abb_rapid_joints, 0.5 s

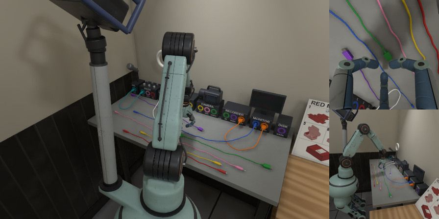R joints -19 21 116 -2 34 -94, 395 150 64, 1 3 -100, -42 91 2, 26, tips 0 -21 133, 18 10 133, -18 10 133. Torso joints 269. Base. Camera -437 -279 786, 70 46 -54, 52 -85 -4
MoveAbsJ [-19.2,20.6,116.1,-2.1,34.3,-94.1], vmax, fine, tool0;
g_MoveTo 26.0;
Set_thumb [0.0,-21.4,132.8];
Set_index [18.1,10.2,132.6];
Set_middle [-18.0,10.5,132.8];
Set_torso [268.8];
Set_base [0.0,0.0,0.0];

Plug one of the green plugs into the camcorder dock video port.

MoveAbsJ [-17.4,26.5,117.8,-2.1,26.7,-95.7], vmax, fine, tool0;
g_MoveTo 32.9;
Set_thumb [0.0,-24.7,132.8];
Set_index [21.2,12.1,132.7];
Set_middle [-21.0,12.4,132.8];
Set_base [-0.1,0.0,0.0];
